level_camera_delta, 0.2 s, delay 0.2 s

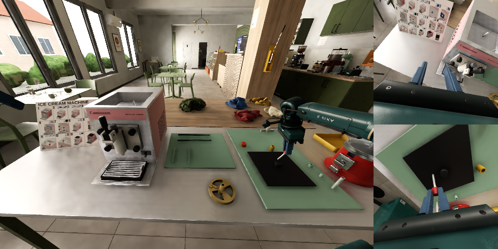R 449 379 423, 23 97 -9, 23 3 97, 14. L -471 119 303, -13 77 63, 98 0 20, 43. Base. Camera 531, 0 50 86, 100 0 0

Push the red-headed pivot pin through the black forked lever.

R384482480503497525486 L500500500 B500500500
